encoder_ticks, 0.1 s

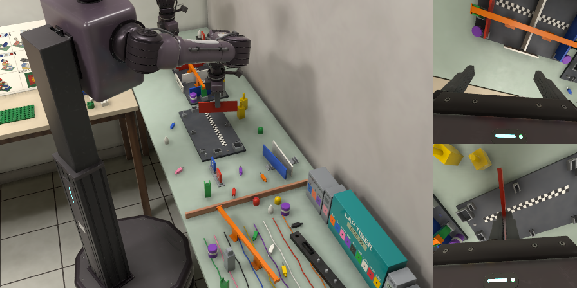R joints 74 14 -102 74 -71 -11 10, 485 -41 880, 0 0 -100, -64 -77 0, 4. L joints 101 46 -125 77 -64 13 112, 548 348 973, 0 0 -100, -18 -98 0, 110. Torso joints 844. Base. Camera -514 -1220 1963, 49 59 -64, 75 -66 -3
2894,2210,889,2892,1243,1927,2157,4,3192,2567,621,2923,1319,2198,3318,110,844,0,0,2048

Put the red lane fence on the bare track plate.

2890,2126,876,2836,1246,1936,2098,0,3192,2567,621,2923,1319,2198,3319,110,844,0,0,2048
